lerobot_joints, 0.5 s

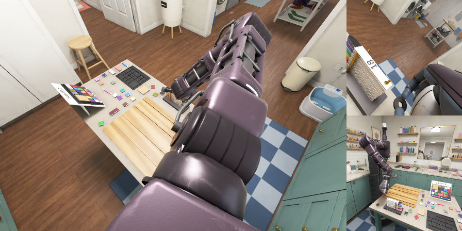R joints 17 93 -73 106 34 -61 142, 238 -538 106, 0 0 -100, -5 -100 0, 10, tips 14 20 91, 15 49 92, 5 38 54, -8 35 49, -18 34 44. Torso joints 818. Base. Head -64 56. Camera 82 -67 707, 24 -50 -83, -90 -44 0
{"j1.pos": 17.3, "j2.pos": 92.7, "j3.pos": -72.5, "j4.pos": 105.7, "j5.pos": 34.3, "j6.pos": -61.0, "j7.pos": 141.7, "grip.pos": 13, "thumb_x.pos": 14.4, "thumb_y.pos": 20.2, "thumb_z.pos": 90.9, "index_x.pos": 15.4, "index_y.pos": 48.7, "index_z.pos": 92.4, "middle_x.pos": 5.3, "middle_y.pos": 37.7, "middle_z.pos": 54.2, "ring_x.pos": -8.0, "ring_y.pos": 35.3, "ring_z.pos": 48.5, "little_x.pos": -18.0, "little_y.pos": 34.1, "little_z.pos": 43.8, "t1.pos": 818.2, "forward.pos": 0.0, "left.pos": 0.0, "turn_left.pos": 0.0, "pan.pos": -64.2, "tilt.pos": 55.9}

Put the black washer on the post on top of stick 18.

{"j1.pos": 21.7, "j2.pos": 85.6, "j3.pos": -67.4, "j4.pos": 91.7, "j5.pos": 46.1, "j6.pos": -67.0, "j7.pos": 136.2, "grip.pos": 0, "thumb_x.pos": 14.1, "thumb_y.pos": 22.5, "thumb_z.pos": 89.4, "index_x.pos": 15.7, "index_y.pos": 44.0, "index_z.pos": 89.7, "middle_x.pos": 5.3, "middle_y.pos": 37.7, "middle_z.pos": 54.1, "ring_x.pos": -8.1, "ring_y.pos": 34.9, "ring_z.pos": 48.8, "little_x.pos": -17.6, "little_y.pos": 33.7, "little_z.pos": 44.1, "t1.pos": 818.3, "forward.pos": 0.0, "left.pos": 0.2, "turn_left.pos": 0.0, "pan.pos": -64.1, "tilt.pos": 55.9}
